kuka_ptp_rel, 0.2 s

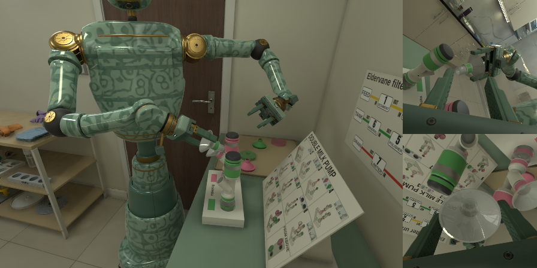R joints 48 7 -69 92 75 -51 134, 394 194 1070, 8 86 -50, -78 -26 -57, 79. L joints 20 93 -60 94 -146 -74 110, 359 391 1119, 44 -89 -15, -62 -42 66, 46. Torso joints 465. Base. Camera 976 12 1366, -88 25 -40, 27 96 0

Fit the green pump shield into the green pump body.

R: PTP_REL {A1 -0.56, A2 -0.99, A3 -1.71, A4 -3.23, A5 -8.02, A6 -5.18, A7 9.52}
R: GRIP(72.7)
L: PTP_REL {A1 -2.41, A2 5.72, A3 -4.41, A4 5.52, A5 4.23, A6 13.26, A7 -11.46}
